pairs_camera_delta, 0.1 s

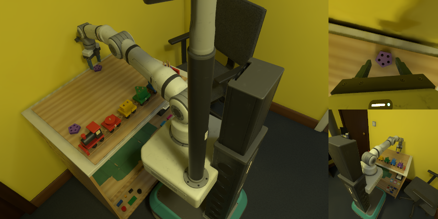R -421 -280 1386, 0 64 77, 37 -71 59, 70. Base. Camera 1620, -9 -66 -74

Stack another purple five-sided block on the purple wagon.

position x=+1 y=+3 z=+3 | base forward=+0 left=+0 turn_left=+0.0
